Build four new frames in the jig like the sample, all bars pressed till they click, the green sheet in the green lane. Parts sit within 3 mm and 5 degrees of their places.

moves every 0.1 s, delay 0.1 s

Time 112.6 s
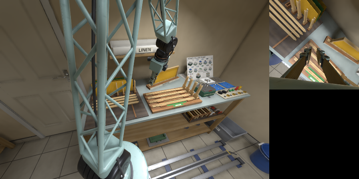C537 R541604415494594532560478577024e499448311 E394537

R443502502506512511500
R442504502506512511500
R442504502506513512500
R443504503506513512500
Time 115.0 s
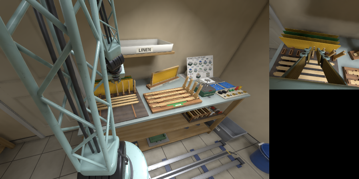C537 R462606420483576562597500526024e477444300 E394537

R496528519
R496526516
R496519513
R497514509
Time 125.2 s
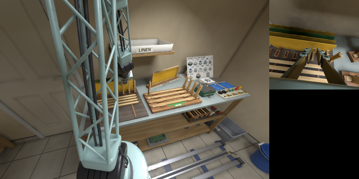C537 R474619432483577562597500526024e482450324 E394537

R500501500
hold
hold
hold
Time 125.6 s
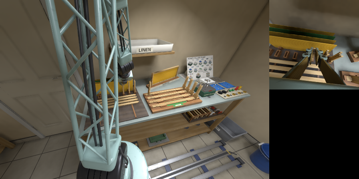C537 R474619432483577562597500526009e482450325 E394537

hold
R500498500
R500490500
R500483500
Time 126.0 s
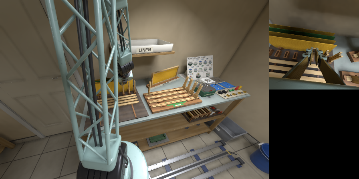C537 R474618432483577562597500526009e482450324 E394537

R500486500
hold
hold
R500500499
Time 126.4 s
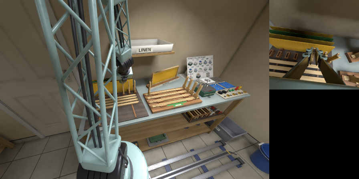C537 R474614432483577562597500526009e482448319 E394537

hold
hold
R500490500
R501481499
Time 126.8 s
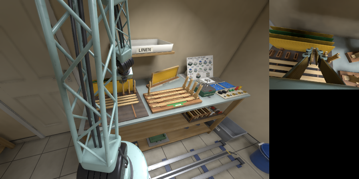C537 R474614432483577562597500526009e482448319 E394537

R507476495
R515480491
R527484485
R537488480
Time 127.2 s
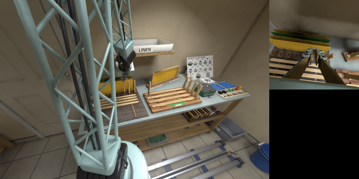C537 R478605429483577562596500526009e482446309 E394537

R545493480
R548497482
R550500485
R552501487
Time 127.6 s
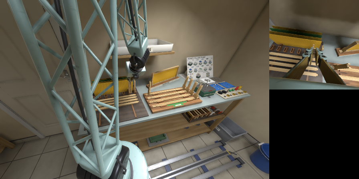C537 R496602421481576562596501527009e486445301 E394537

R553501488
R554502489
R553502490
R552504491
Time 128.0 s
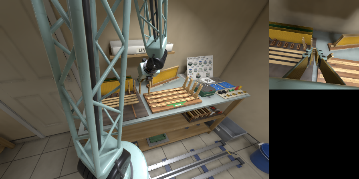C537 R516602417481576562596501527009e493445302 E394537

R547504492
R542505493
R533506496
R525507498
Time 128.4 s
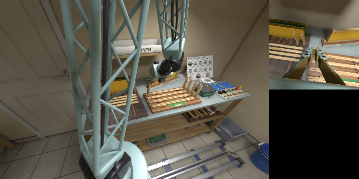C537 R537604413482576562596501527009e502447305 E394537

R515508500
R509507500
R504505500
hold
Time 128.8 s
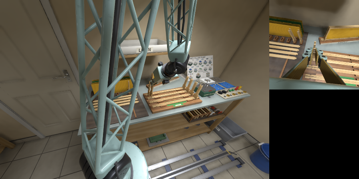C537 R543607412483577562597500526009e507448308 E394537

hold
hold
hold
R499505500
R499510500
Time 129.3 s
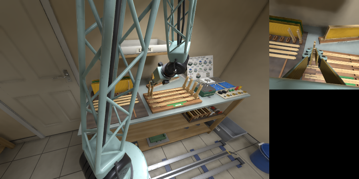C537 R543607412483577562597500526009e507448308 E394537

R500512500
R500510499
R500509499
R500508500
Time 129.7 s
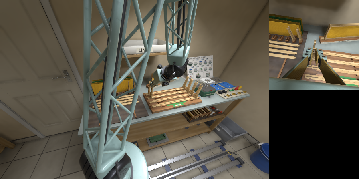C537 R543611412483577562597500526009e510450311 E394537

R500507501
R500506501
R499508502
R499510502
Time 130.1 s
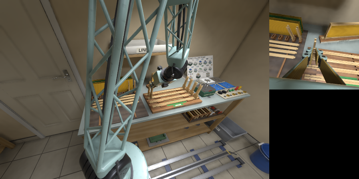C537 R543613412483577562597500526009e512450313 E394537

hold
hold
R499505501
R499501500498500500515
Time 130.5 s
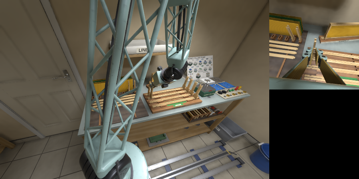C537 R543613412483576563597500526009e512450313 E394537

hold
hold
hold
R500499500
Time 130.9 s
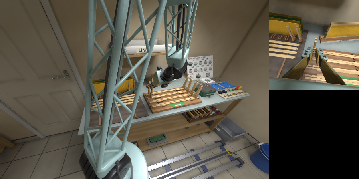C537 R542614412483577562597500526019e512450313 E394537

hold
hold
hold
R502492493
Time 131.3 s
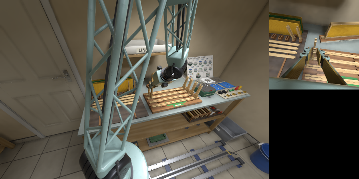C537 R542613412483577562597500526024e511450312 E394537

R504483486
R505475479
R504474480
R500477483
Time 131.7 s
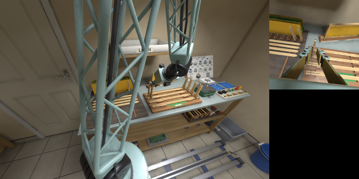C537 R544606406483577562597500526024e507448305 E394537

R492482489
R480488500
R467492508
R457496516
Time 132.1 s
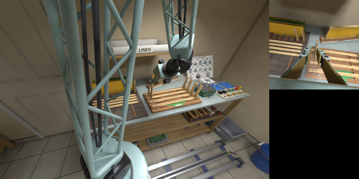C537 R539599403484577562597500526024e499445297 E394537

R452500519
R450502522
R451503523
R452504523502499501500
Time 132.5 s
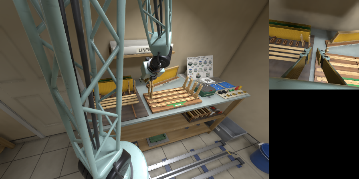C537 R519599411485578561597499525024e491444295 E394537

R453506523
R456507522
R461507521
R468507518
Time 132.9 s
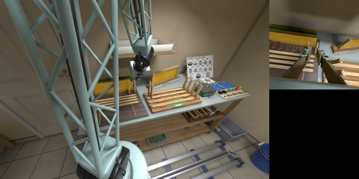C537 R500602421485577562597499525024e487444299 E394537

R475508516
R484508512
R492508509
R498505504
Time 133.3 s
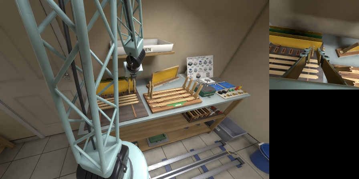C537 R491605426484577562597499525024e485445305 E394537

hold
hold
hold
R500500501
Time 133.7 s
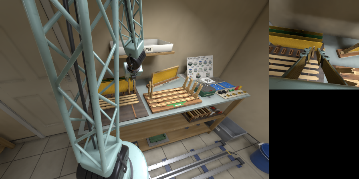C537 R491606427483576562597500526024e486446308 E394537

hold
hold
hold
R498510507
R496520514
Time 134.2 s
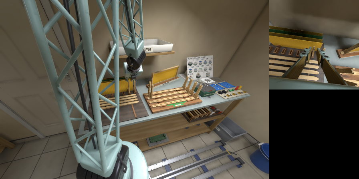C537 R491606428483576562597500526024e486446308 E394537

R495528519
R496525516
R497520512
R498513509
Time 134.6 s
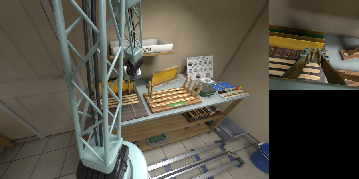C537 R489616434483577562597500526024e488449322 E394537

R499505504
hold
R500500499
R500500499500500500476
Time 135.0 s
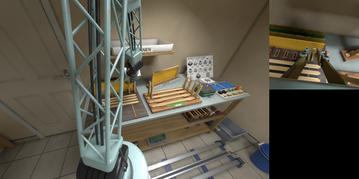C537 R489619436483576562597500526024e489451327 E394537

hold
R500500500
hold
R500499500
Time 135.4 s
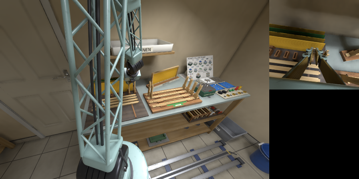C537 R489619436483576562597500526009e489451327 E394537

R500491500
R500484500
R500486500
hold
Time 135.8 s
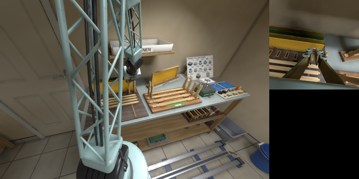C537 R489615436483576562597500526009e488450324 E394537

R500500501
hold
R500498499
R500489499
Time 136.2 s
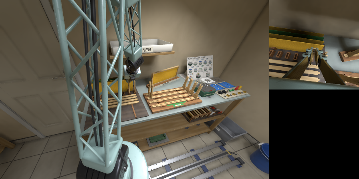C537 R489614436483576562597500526009e488449322 E394537

R502479498
R509476493
R517480488
R530485478
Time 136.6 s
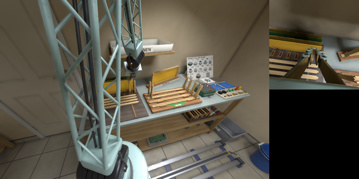C537 R491606434483577562597500526009e487447315 E394537

R539489471
R545494467
R545498467
R544501468
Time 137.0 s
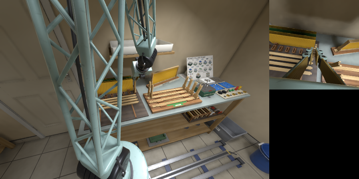C537 R507602422482575563596501527009e490445304 E394537

R543501468
R543503470
R543503470
R543504472
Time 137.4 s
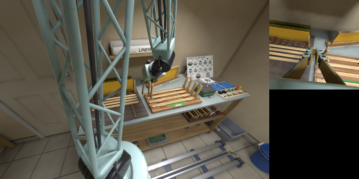C537 R523602411482575563596501527009e494445299 E394537

R542505475
R537506481
R531508489
R522508495
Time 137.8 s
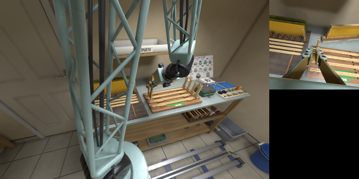C537 R541604399482576563596501527009e501446298 E394537

R513509500
R506507501
hold
R500501500
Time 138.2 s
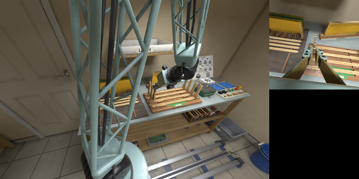C537 R546607399483576562597500526009e507447301 E394537

hold
hold
hold
R500506500
R500511499
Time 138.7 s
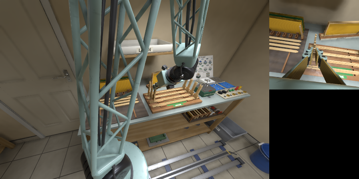C537 R546607399483577562597500526009e507447301 E394537

R500513500
R500510499
R500508500
R500508500
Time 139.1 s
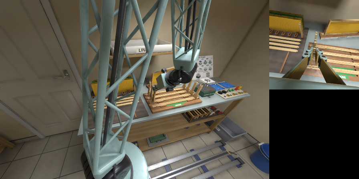C537 R546612399483576562597500526009e510448304 E394537

R500507501
R499506501
R499508501
R499509502
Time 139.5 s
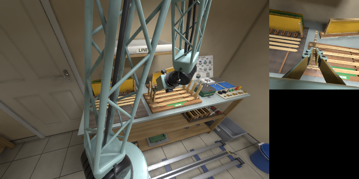C537 R546613399483576563597500526009e512449306 E394537

R499509502
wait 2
R499505501
R499501500499500500515
R499500499
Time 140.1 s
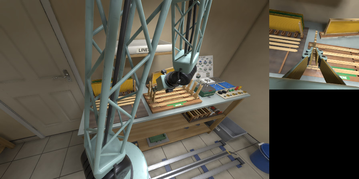C537 R546613399483576563597500526009e512449306 E394537

hold
hold
hold
hold
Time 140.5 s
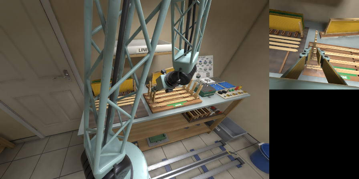C537 R546613399483576562597500526024e512449305 E394537

R502492493
R504483486
R505474479
R504474480
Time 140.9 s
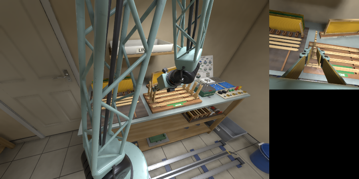C537 R547609395483576563597500526024e509448302 E394537

R500477485
R494482495499500500500
R484488509498500500500
R474492520498499500500
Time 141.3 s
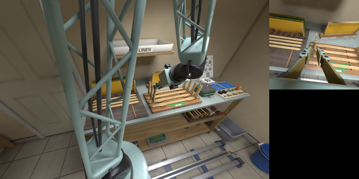C537 R546600390484577562597500526024e500445293 E394537

R468497530498499500500
R466499533498500499500
R464502535
R463503535499500500500
